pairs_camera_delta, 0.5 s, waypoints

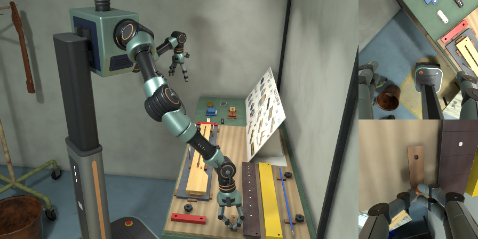R 202 392 1266, 18 95 27, 97 -12 -21, 0, tips 0 -11 146, 12 7 146, -12 5 145. L -3 -259 2044, 0 91 42, 61 33 -72, 126, tips 0 75 145, 12 -74 147, -12 -74 147. Base. Camera 936, 0 -91 -42

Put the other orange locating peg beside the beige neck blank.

R: position x=+2 y=-23 z=-11 rotation rx=-0.1 ry=+0.0 rz=-0.2 grip=+1 thumb thumb_x=+0 thumb_y=+9 thumb_z=-3 index index_x=+0 index_y=-6 index_z=-3 middle middle_x=+0 middle_y=+0 middle_z=+0 | L: position x=+0 y=+0 z=+0 rotation rx=-0.1 ry=+0.0 rz=+0.1 | base forward=+0 left=+0 turn_left=+0.0
